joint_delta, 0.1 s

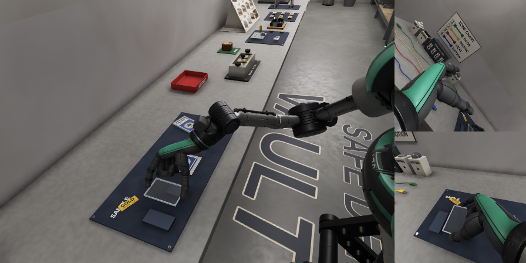R joints 48 20 -47 107 31 -67 69, 534 74 42, -1 61 -79, 100 1 0, 57, tips 15 -2 125, 15 95 125, 6 44 67, -10 42 59, -22 41 54. L joints -2 23 74 131 91 -73 62, 354 458 285, 71 -71 -1, -71 -71 3, 96, tips 15 12 123, 21 -106 124, 4 -106 125, -13 -107 122, -28 -104 102. Torso joints 216. Base. Camera 273 426 523, 35 -73 -59, -92 -40 -5

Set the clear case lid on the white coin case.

R488563538513564521457485t500507501i500493501m500500500r500500500l500500500 B500500500
